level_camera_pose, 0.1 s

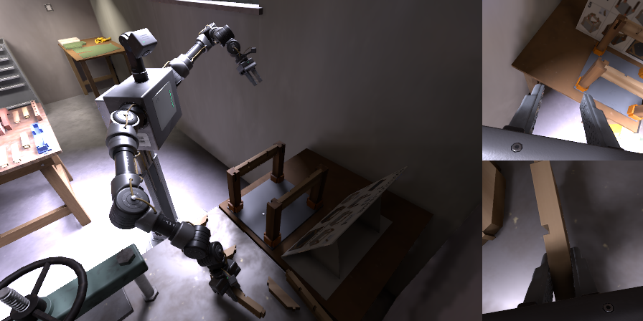R -53 933 374, 40 87 -28, -58 0 -82, 20. L 68 485 1276, 58 73 -36, -53 0 -85, 45. Base. Camera 1801, -3 63 78, 100 4 0
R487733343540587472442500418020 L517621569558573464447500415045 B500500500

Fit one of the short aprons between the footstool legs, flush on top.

R485724353539588471440500420000
